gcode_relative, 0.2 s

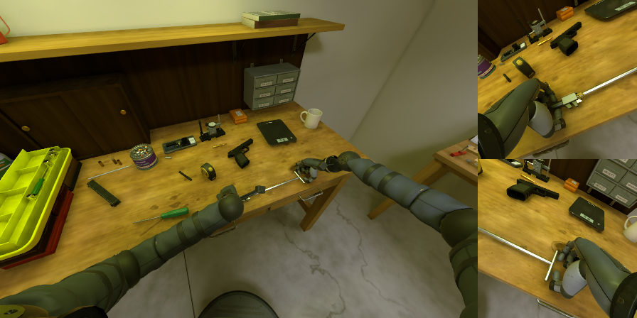R 622 -255 -4, -11 23 -97, 90 44 0, 10, tips 16 29 106, 17 66 108, 6 43 74, -10 41 66, -22 39 60. L 479 31 -4, 11 -21 -97, -89 -45 0, 6, tips 18 -33 106, 18 -65 108, 6 -44 73, -10 -41 66, -22 -39 60. Head 3 46. Camera 129 4 614, 69 4 -72, 5 -100 0

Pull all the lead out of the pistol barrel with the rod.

T1 G91 G1 X-4.4 Y9.2 Z0.1 A0.0 B0.0 C0.0 S12.2
T2 G91 G1 X0.0 Y-0.1 Z0.6 A0.0 B0.0 C0.0 S4.2
T2 M100 (thumb) 0.1 -1.6 0.8
